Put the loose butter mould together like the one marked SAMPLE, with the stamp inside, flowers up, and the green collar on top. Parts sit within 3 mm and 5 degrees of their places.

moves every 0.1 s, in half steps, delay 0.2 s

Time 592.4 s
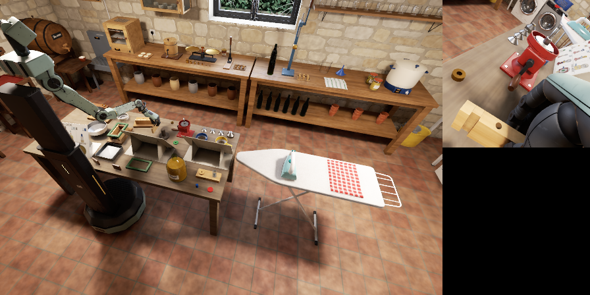C546 R349834659500600500598500479012t519538648i531569650m508570649r486550568e265759595

R493442534504472499500
R489444540504464501500
R481452546505458503500
R477464544503456504500
R472474539501456504500
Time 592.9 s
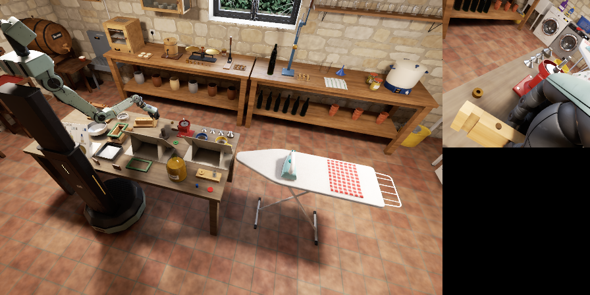C546 R346819669500600504600500508012t519538648i531569650m508570649r486551568e262761593

R469484536501454504500
R471488535501454504500
R471492533499456504500
R473494531500456502500
R472496529500454502500t504521493i497487495
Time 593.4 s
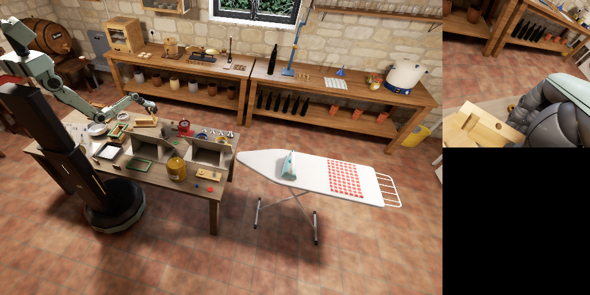C546 R338814679495600501587503549012t519538648i531569650m508570649r486551568e262761593

R470496529502454502500
R470498529504456499500
R470500527504456499500
R468502528504454499500
R466504528504454499500
